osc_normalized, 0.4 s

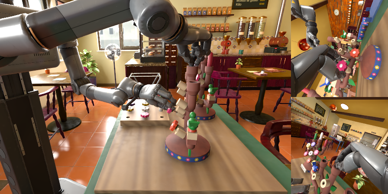R 745 95 318, 4 55 -83, 58 67 47, 0, tips 16 41 123, 24 52 124, 6 53 123, -13 41 61. L 664 150 139, 84 20 -51, -51 63 -59, 29, tips 17 -21 123, 26 -69 125, 6 -64 124, -14 -43 57. Base. Camera 825 -410 369, -41 86 -31, 91 42 -2

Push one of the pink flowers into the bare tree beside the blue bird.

[0.001, -0.004, -0.010, 0.000, 0.000, 0.000, 1.00, 0.000, 0.000, 0.000, 0.000, 0.000, 0.000, 0.000, 0.000, 0.000, 0.000, 0.000, 0.000, 0.085, 0.028, -0.060, 0.008, 0.011, -0.002, 0.72, 0.006, -0.055, -0.032, -0.006, 0.029, -0.018, 0.000, 0.031, -0.014, 0.000, 0.000, 0.000, 0.000, 0.000, 0.000]
